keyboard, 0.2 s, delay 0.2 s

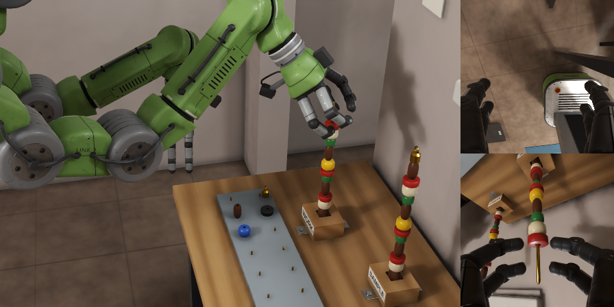R 200 604 1035, 63 76 -18, 27 0 96, 32, tips 18 -24 131, 18 24 131, -18 23 130, -18 -23 130. L -108 839 1318, 0 100 0, 3 0 -100, 126, tips 18 74 147, 18 -74 147, -18 -74 147, -18 74 147. Base. Camera 843, 0 54 84, 100 0 0

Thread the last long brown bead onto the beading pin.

R> a4 w1 x1
